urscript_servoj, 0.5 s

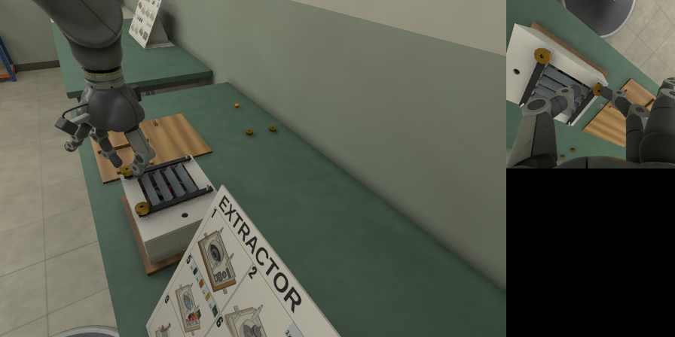R joints -40 13 -25 134 4 42 -126, 407 116 141, -3 5 -100, -47 88 6, 34, tips 0 -30 176, 30 123 159, 0 27 178, -30 125 157. Torso joints 823. Base. Camera 344 -406 511, 48 62 -63, 81 -58 5
servoj([-0.6917, 0.2251, -0.4377, 2.3446, 0.0703, 0.7254, -2.1975])
rq_move(198)
set_thumb([0.000, -0.030, 0.176])
set_index([0.030, 0.123, 0.159])
set_middle([0.000, 0.027, 0.178])
set_ring([-0.030, 0.125, 0.157])
set_torso([0.823])
set_base([0.000, 0.000, 0.0000])

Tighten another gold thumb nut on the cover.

servoj([-0.5881, 0.2450, -0.2490, 2.2980, -0.0457, 0.7550, -2.9105])
set_index([0.030, 0.126, 0.156])
set_ring([-0.030, 0.124, 0.158])
set_base([0.000, 0.000, -0.0004])
